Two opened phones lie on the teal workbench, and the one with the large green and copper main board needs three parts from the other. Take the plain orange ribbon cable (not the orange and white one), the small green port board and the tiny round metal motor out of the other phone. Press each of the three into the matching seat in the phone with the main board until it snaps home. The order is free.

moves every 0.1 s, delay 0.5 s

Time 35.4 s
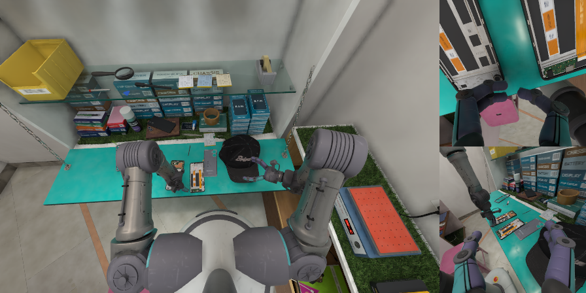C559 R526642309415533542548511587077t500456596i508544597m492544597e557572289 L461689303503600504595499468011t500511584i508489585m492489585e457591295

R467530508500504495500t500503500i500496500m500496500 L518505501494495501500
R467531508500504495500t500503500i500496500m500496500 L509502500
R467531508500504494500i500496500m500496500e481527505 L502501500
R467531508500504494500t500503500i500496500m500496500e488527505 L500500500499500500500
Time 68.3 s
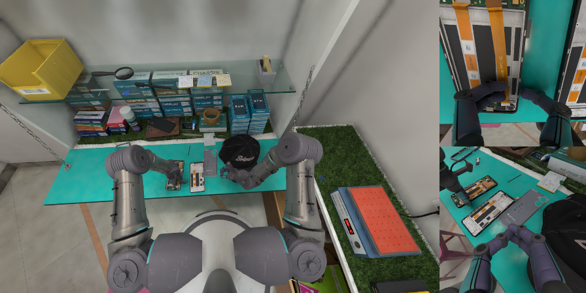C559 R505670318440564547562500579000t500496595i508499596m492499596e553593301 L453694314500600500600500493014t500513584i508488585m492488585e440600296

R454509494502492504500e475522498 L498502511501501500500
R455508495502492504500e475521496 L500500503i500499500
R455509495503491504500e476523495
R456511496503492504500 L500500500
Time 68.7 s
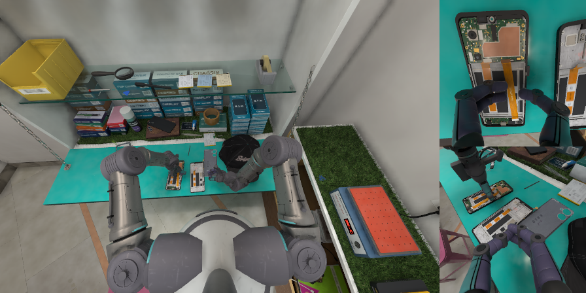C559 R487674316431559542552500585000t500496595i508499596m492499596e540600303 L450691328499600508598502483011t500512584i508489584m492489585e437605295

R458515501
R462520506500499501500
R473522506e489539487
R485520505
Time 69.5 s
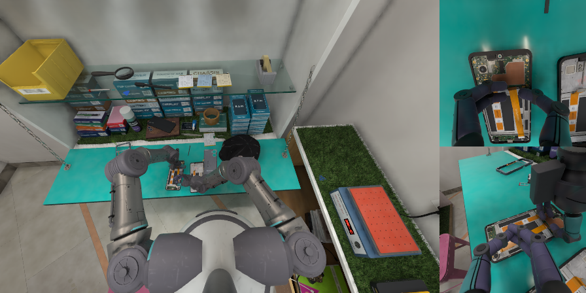C559 R449685315419550530535500594000t500496595i508499596m492499596e521625295 L450691333499600509598502482012t500512584i508488584m492489585e437607295

R500503499
hold
hold
L500503500
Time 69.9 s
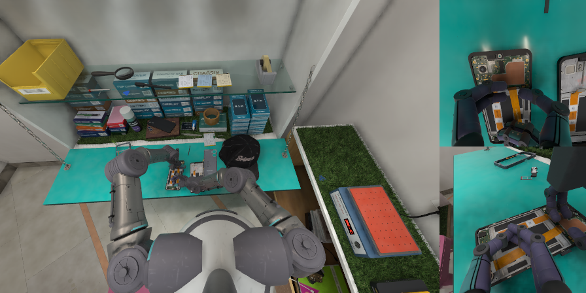C559 R446691316419550531535500594000t500496595i508499596m492499596e520631293 L450691333499600509598502482012t500512584i508488584m492489585e436607295

Rt500501499 L499506500
L499505500
L500503500
L500502500
L500502500
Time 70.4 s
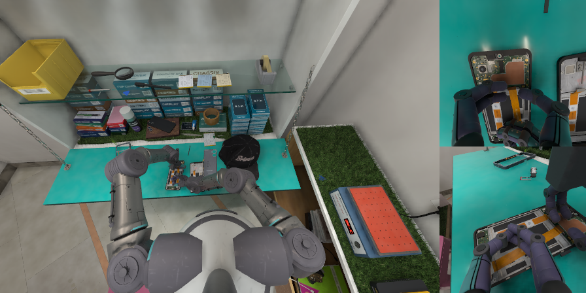C559 R446691316419550531536499593000t500496595i508499596m492498595e520631293 L450692333499600509598502482012t500512584i508488584m492489585e436607295

Lt500501501
hold
Lm500499501
Rm500499500
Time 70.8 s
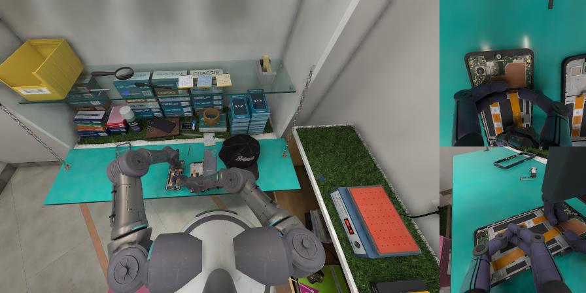C559 R446691316419550531536499593000t500496595i508499596m492499595e520631293 L450693333499600509598502482011t500511583i508488584m492489584e437609296

Rm500499500 Lt500500501i500501500m500501501
Rm500500501 L500503500t500496501i500504501m500504501
Rm500500501
Rm500499500 Li500505500m500504501
Rm500500499 Lt500502501i500505500m500499501
Rm500500499 Li500505500
Rm500499500 Li500505500
Rm500500501 Lt500499500i500500499m500501500
Lt500496498i500500499m500503499
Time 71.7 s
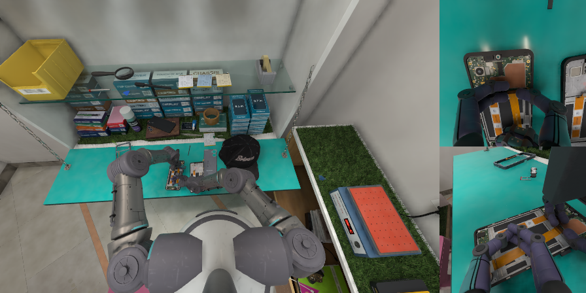C559 R446691316419550531536499593000t500496595i508499596m492499595e520631293 L450693333499600509598502482006t500509584i508493585m492491584e437609296

L500503500t500493497i500502498m500506498
Lt500494497i500504497
L499504500t500494497
L499504500t500494497m500507498
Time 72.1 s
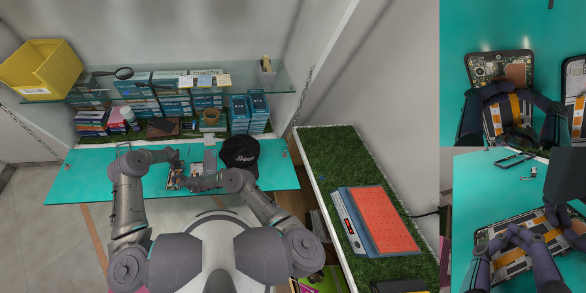C559 R446691316419550531536499593000t500496594i508499596m492499595e520631293 L450694333499600509598503482004t500509583i508497584m492491584e437609296

Li500501500
hold
hold
L499501500
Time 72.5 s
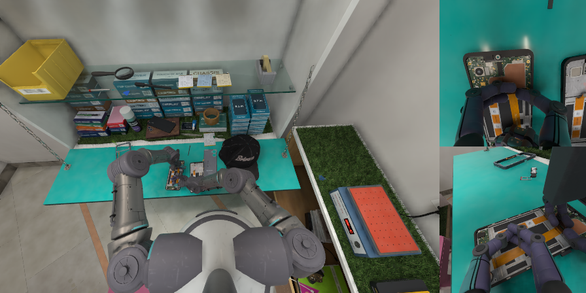C559 R446691316419550531536499593000t500496594i508499596m492499595e519631293 L450694333499600509598503482002t500509583i508500581m492490583e437609296

hold
L499500500
L500499500
L500499500t500493496i500501500m500509496
L500499500
Lm500510495
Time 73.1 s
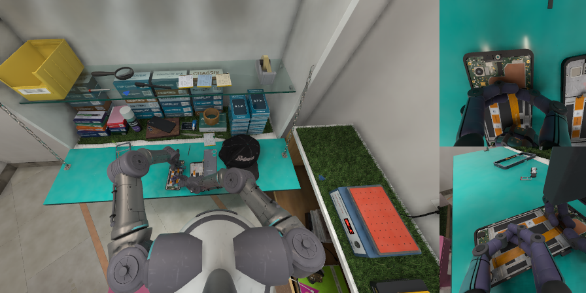C559 R446691316419550531536500593000t500496594i508499596m492499595e520631293 L450693333499600509598503482002t500508583i508500582m492490584e437609296

Lt500494497i500502500m500511494
hold
hold
L501499500500501500500
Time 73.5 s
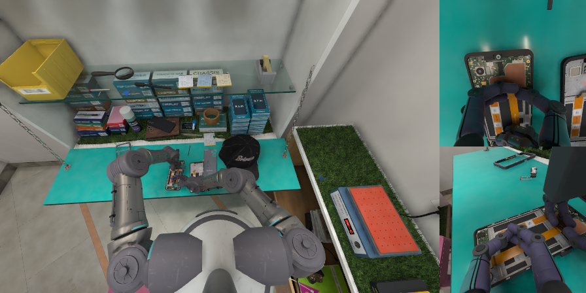C559 R446691316419550531535500593000t500496594i508499596m492499595e520631293 L450693333499600509598502482001t500507583i508500582m492490585e436608296

L502499500500502500500
L503500500500503500500
L502500500500503500500t500493496m500508497
L501501500t500497498i500499500m500505498
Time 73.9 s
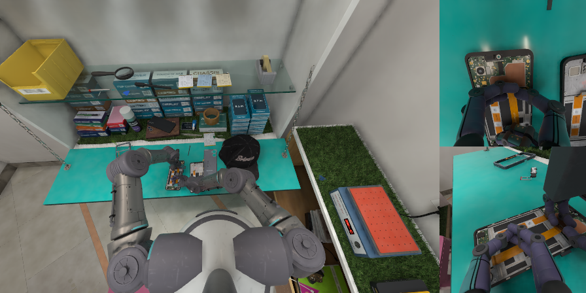C559 R446691316419550531536500593000t500496594i508499596m492499595e520631293 L450693333499600509598502482001t500507584i508501583m492490586e436608295

Rt500501499
hold
hold
R507489497 Lt500498498i500499500m500504498
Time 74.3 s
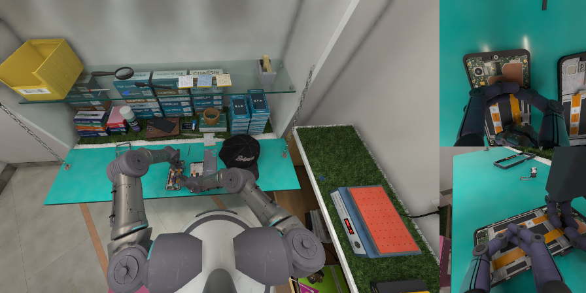C559 R446691316419550531536500593000t500496594i508499596m492499595e520631293 L451693333499600509597503478000t500506583i508501583m492492585e437608296

R516477494 Lt500502499i500495501m500500499
R528475497499502498500 Lt500506501i500490502m500496500
R538480500499504497500t500501500 Lt500507501i500489502m500495500
R544485502498505497500e527470513 Lt500507501m500494500
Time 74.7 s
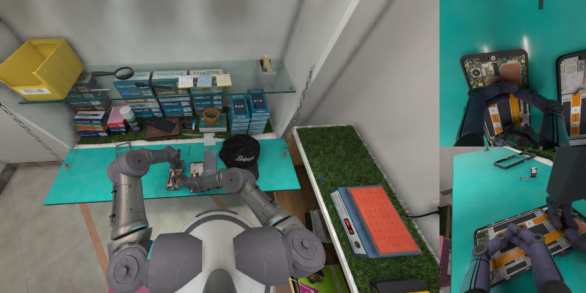C559 R446691316419550531536500593000t500496594i508499596m492499595e520631293 L451693333500600509597502478000t500506584i508500583m492492585e437608296

R546487503498506496500m500499499e531476511 L500499499i500495500m500497500e500500500
R547488503498506496500e531477508 L501494498t500501500e500495500
R547489503498506496500e532477505 L501489496499498500500
R547489504498506496500e531478502 L502493488497494500500
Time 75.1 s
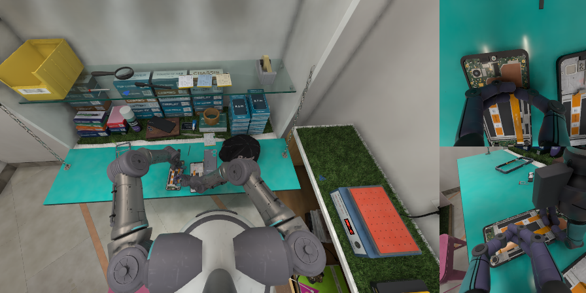C559 R455682315421552532537500593000t500496594i508499596m492500596e526615300 L451693333500600509597502478005t500509584i508494584m492491585e437608295

R547489504498505496500e532479499 L504498482495490500500
R547489503498505497500 L505501479494489499500
R546490503498506497500e527478494 L505502478495489499500
R536492502498505497500 L503503483497493500500
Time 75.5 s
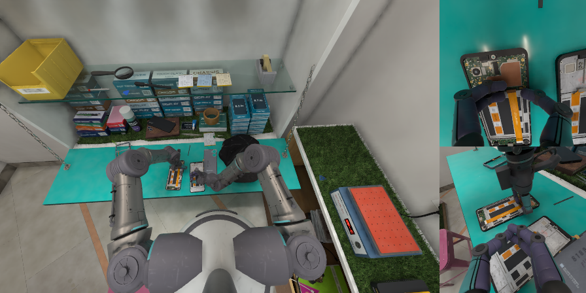C559 R479676316428558538547500588000t500496594i508499596m492499595e540604303 L451691332499600508598502479015t500514584i508487585m492487585e437606295

R524494502499503498500 L501504489
R512497501 L500503495
R503499500499500499500 L500501498
hold
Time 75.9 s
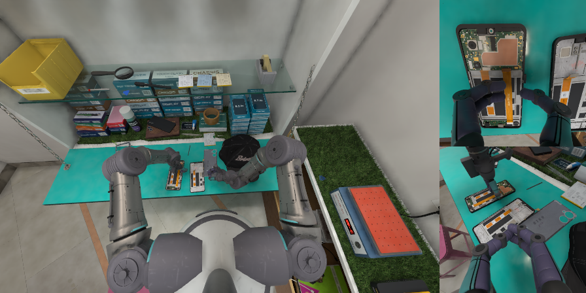C559 R500671318434563542554500584000t500496594i508499596m492499595e553594302 L453690323500600501600500495015t500514584i508487585m492487585e437602295

L500500500
L501500500
L502502500500499499500
L502504499501498499500
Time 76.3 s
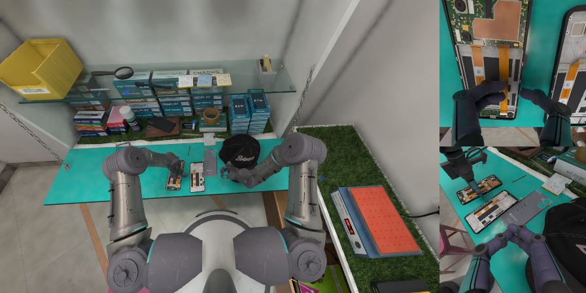C559 R506669318437564543556500583000t500496594i508499596m492499595e558591300 L453692320499600499600501496015t500514584i508487585m492487585e438602295

L501504499
Rm500498499 L501503500
hold
L500501500
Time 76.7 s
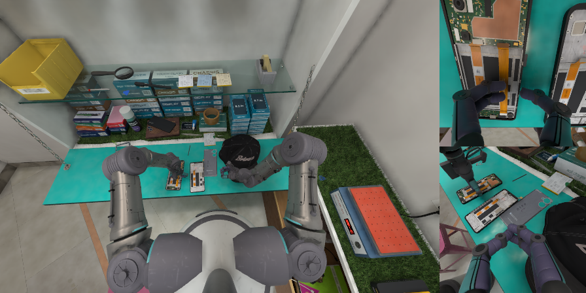C559 R506669318437565543556500583000t500496594i508499596m492499595e557591300 L453692320500600499600500497015t500514584i508487585m492487585e438602295

L500501500500501500500
Rm500499500 L500501500500502500500i500500501
Rt500502500 L500502500500502500500
hold
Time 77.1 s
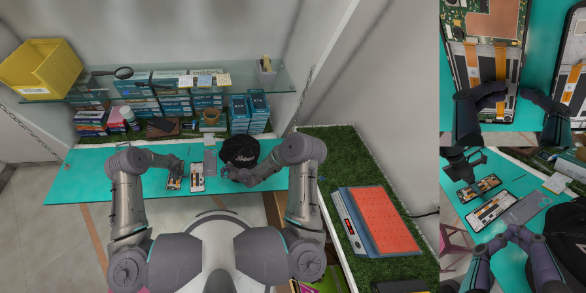C559 R506669318437565543556500583000t500496594i508499596m492499595e557591300 L454693320500600500600500498015t500514584i508487584m492487584e439603296

L500502499
Rm500498499 L500503499i500499501m500499501
Rt500501499
Li500499502m500499502
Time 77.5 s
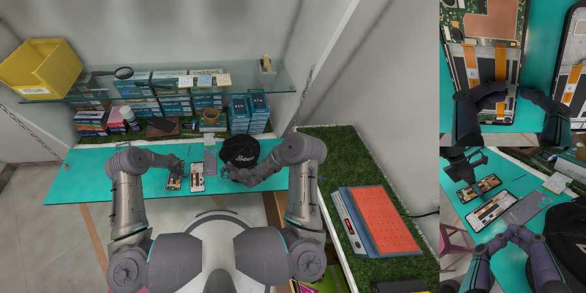C559 R506669318437565543556500583000t500496595i508499596m492499596e557591300 L454694320500600500600500496015t500514584i508488584m492488584e439603296

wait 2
L499491498t500504500i500494503m500494503
L497480497502502499500t500507501i500489503m500489503
L493477494507505499500i500492500m500492500
L490481490512508498500t500505500i500496499m500496499e512467495
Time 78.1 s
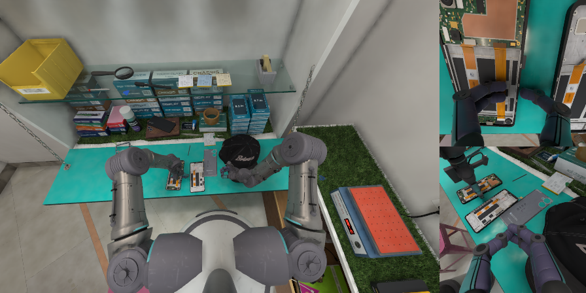C559 R506669318437565543556500583000t500496595i508499596m492499596e557591300 L454694320500600501600500496014t500514584i508488584m492488584e439603296

L488486486513509497500
L487487485512509496500t500501499e564480503
L487484487512509496500e548492500
L485483490514509497500
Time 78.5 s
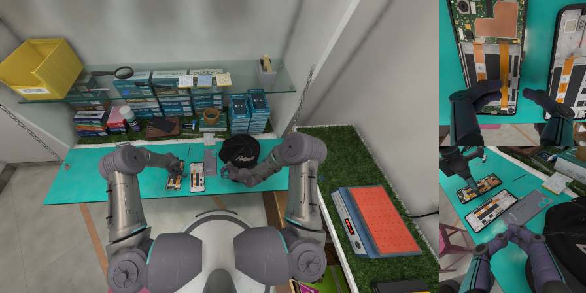C559 R506669318437565542556500583000t500496595i508499596m492499596e557591300 L452686318501600508600499490029t500520585i508479586m492479586e438596294

L485485489514509497500
L487486489514509497500
L490489491511508498500
L493493493507505499500
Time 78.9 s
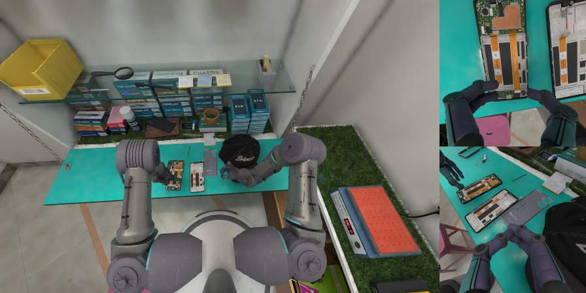C559 R506670318437565542556501583000t500496595i508499596m492499596e557592300 L446680312509596526597497476030t500521584i508479585m492479585e458587294

L497497496504502499500
hold
L500500500
Rt500502499
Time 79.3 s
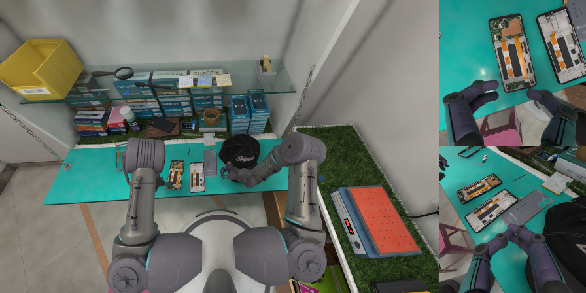C559 R506670318437565542556500583000t500496595i508499596m492499596e557592301 L441675308516589542593500464030t500521584i508479585m492479585e457586294

hold
hold
hold
hold
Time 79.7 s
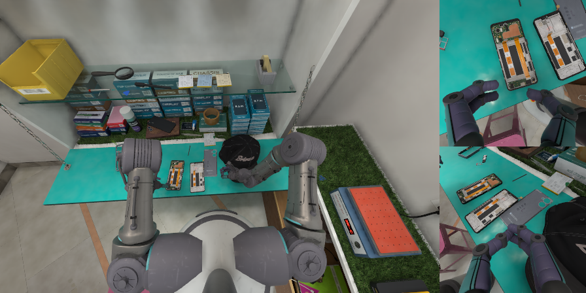C559 R506670318437565543556500583000t500496595i508499596m492499596e557592300 L440674308517588544593500463030t500521584i508479585m492479585e456586294

hold
Rt500502500
hold
hold
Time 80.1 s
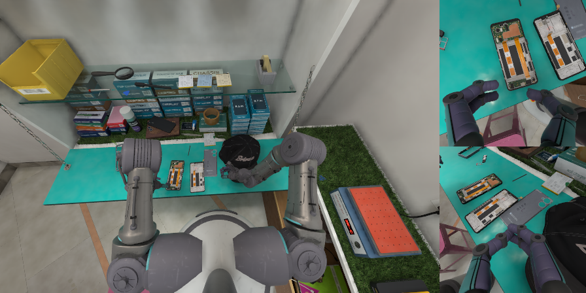C559 R506670318437565543556500583000t500496594i508499596m492499596e557592300 L440674308517588544593500463030t500521584i508479585m492479585e456586294

hold
hold
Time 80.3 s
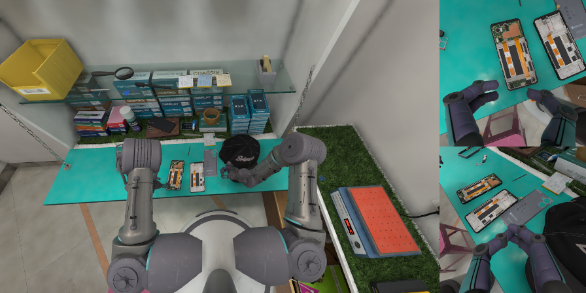C559 R506670318437565543556500583000t500496594i508499596m492499596e557592300 L440674308517588544593500463030t500521584i508479585m492479585e456586294

hold
hold
hold
hold
hold
hold
hold
hold
hold
hold
hold
hold
hold
hold
hold
hold
hold
hold
hold
hold
hold
hold
hold
hold
hold
hold
hold
hold
hold
hold
hold
hold
Rm500499499
hold
hold
Rt500501499
hold
hold
hold
hold
hold
hold
hold
hold
hold
hold
hold
hold
hold
hold
hold
hold
hold
hold
hold
Rt500502500m500498500
hold
hold
Rt500502499m500498499
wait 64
Rt500501499
done
